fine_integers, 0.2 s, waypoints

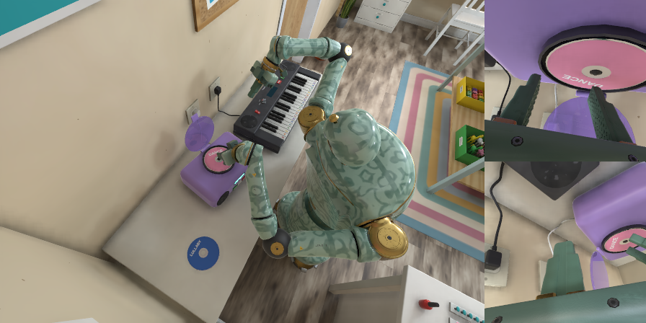R 362 -428 992, 51 14 -85, -26 96 0, 0. L 519 -231 900, 23 -64 -74, 95 33 1, 55. Camera 643 257 1640, -20 -49 -85, -96 28 6
36158,-42759,99248,-3427,25622,989,0,51863,-23127,90049,14401,20145,-5533,5489

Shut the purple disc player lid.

36104,-42760,99256,-3435,25596,997,0,51587,-22386,91524,14404,20141,-5540,5489
